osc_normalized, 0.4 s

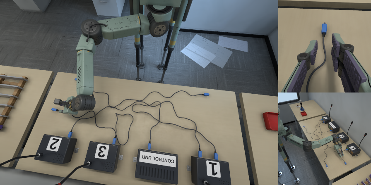R 745 -475 820, 4 -79 -61, -100 -4 0, 26. Base. Camera 867 -8 1495, -37 -7 -93, -13 99 -2

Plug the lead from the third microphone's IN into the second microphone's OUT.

[-0.020, -0.013, -0.014, 0.013, 0.001, -0.076, 0.57, 0.000, 0.000, 0.000]
